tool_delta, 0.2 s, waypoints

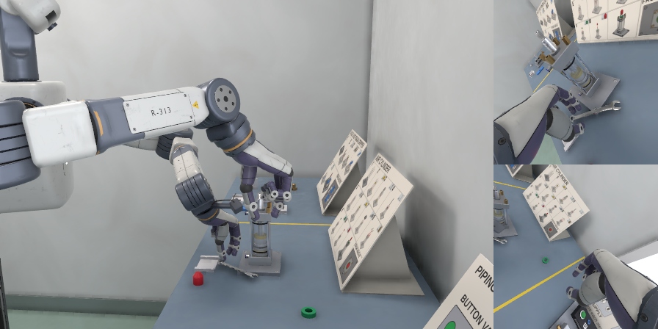R 31 244 764, 0 100 0, 91 0 42, 12, tips 15 28 124, 16 66 126, 7 44 74, -10 40 66, -22 39 60. L -55 461 1094, 2 100 4, -50 4 -87, 23, tips 15 -28 124, 24 -66 125, 7 -66 125, -10 -41 66, -21 -39 59. Base. Camera 517, 0 20 98, 100 1 0

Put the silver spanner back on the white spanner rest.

R500500500500500500501t500500500i500500500m500499500r500500500l500500500 L500502499500500503501t500500500i500500500m500500500r500500500l500500499 B500500500
